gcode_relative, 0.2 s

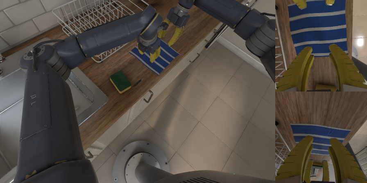R 712 -92 951, -21 23 -95, -75 -66 0, 47. L 617 17 950, 20 -23 -95, -75 -66 0, 48. Camera 176 185 1495, 40 -15 -91, -11 -99 11

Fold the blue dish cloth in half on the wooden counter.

T1 G91 G1 X-0.1 Y0.1 Z-12.7 A0.0 B0.0 C0.0 S46.6
T2 G91 G1 X0.1 Y0.1 Z-12.0 A0.0 B0.0 C0.0 S47.5
